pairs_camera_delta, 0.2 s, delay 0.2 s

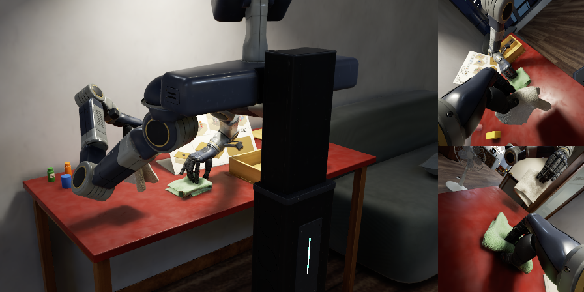R -86 130 1716, -28 96 3, -67 -17 -73, 22, tips 15 10 124, 21 47 124, 4 48 125, -12 47 122, -28 90 109. L -264 9 1499, 12 91 39, -81 32 -49, 5, tips 16 -30 125, 21 -51 126, 3 -49 126, -13 -47 122, -28 -88 110. Base. Camera 1452, 0 -95 -31

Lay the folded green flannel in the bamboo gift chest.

R: position x=-5 y=-34 z=-18 rotation rx=+9.6 ry=+2.8 rz=-9.3 grip=-22 thumb thumb_x=+3 thumb_y=+42 thumb_z=-10 index index_x=-2 index_y=-17 index_z=-9 middle middle_x=+1 middle_y=-9 middle_z=-5 ring ring_x=+0 ring_y=+0 ring_z=+0 little little_x=+0 little_y=-2 little_z=+1 | L: position x=+0 y=+0 z=-1 rotation rx=+0.1 ry=+0.0 rz=+0.0 grip=-5 thumb thumb_x=+3 thumb_y=-34 thumb_z=-14 index index_x=-2 index_y=+21 index_z=-10 middle middle_x=+2 middle_y=+10 middle_z=-6 ring ring_x=+0 ring_y=+0 ring_z=+0 little little_x=+0 little_y=-1 little_z=+0
